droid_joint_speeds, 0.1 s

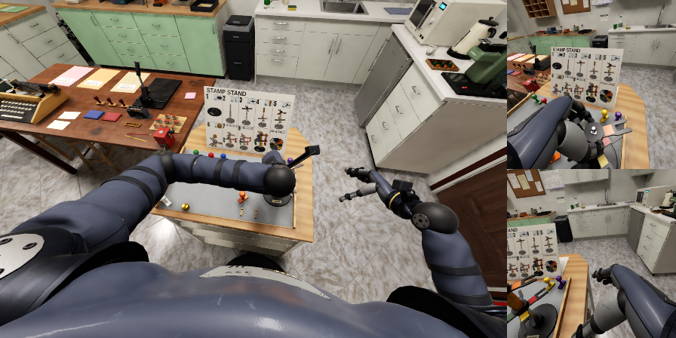R joints -23 37 14 130 50 -54 46, 425 -262 211, 21 63 -74, 95 -31 0, 96, tips 15 -12 123, 21 106 124, 4 106 125, -13 107 122, -28 104 102. L joints 55 13 -85 117 10 -107 134, 456 -50 224, 30 -41 -86, -80 -60 1, 20, tips 16 -22 124, 15 -68 125, 7 -45 63, -10 -43 56, -22 -42 51. Torso joints 878. Base. Head 8 57. Camera 119 9 716, 54 8 -84, 14 -99 0

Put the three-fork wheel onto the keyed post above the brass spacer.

[-0.01, -0.02, -0.02, -0.04, 0.00, 0.04, -0.04, 0.00, 0.000, 0.000, 0.000, 0.000, 0.000, 0.000, 0.000, 0.000, 0.000, 0.000, 0.000, 0.000, 0.000, 0.000, 0.000, 0.09, 0.00, -0.09, -0.02, 0.07, 0.03, 0.10, 0.94, 0.000, 0.100, 0.020, -0.010, -0.090, 0.020, 0.000, 0.000, 0.000, 0.000, 0.000, 0.000, 0.000, 0.000, 0.000, 0.016, 0.000, 0.000, 0.00, 0.00, 0.00]
